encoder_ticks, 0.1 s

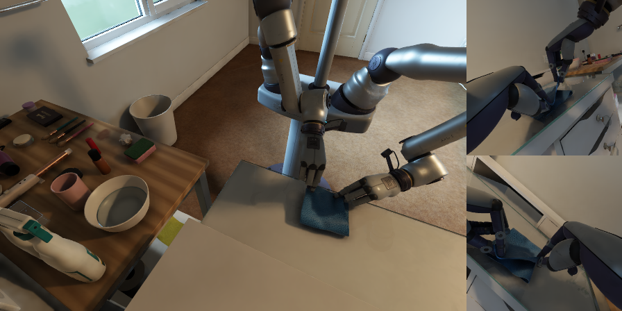R joints -33 57 125 -153 55 158, 483 148 799, 33 12 -94, 89 31 35, 0, tips 16 43 138, 23 56 138, 6 33 83, -11 28 71. L joints 38 48 140 -72 -69 -4, 447 233 760, 37 -61 -70, -73 28 -63, 0, tips 13 -46 137, 23 -55 138, 5 -34 82, -11 -28 70. Camera 924 191 1358, -56 -40 -73, -54 84 -5
1670,2702,3468,307,2673,3842,0,16,43,138,23,56,138,6,33,83,-11,28,71,2484,2596,3636,1228,1264,2003,0,13,-46,137,23,-55,138,5,-34,82,-11,-28,70

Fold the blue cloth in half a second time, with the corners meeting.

1668,2703,3466,309,2672,3842,0,21,79,122,20,24,120,5,32,79,-11,28,70,2488,2597,3629,1221,1267,2009,0,20,-78,122,20,-25,121,5,-33,79,-11,-28,71
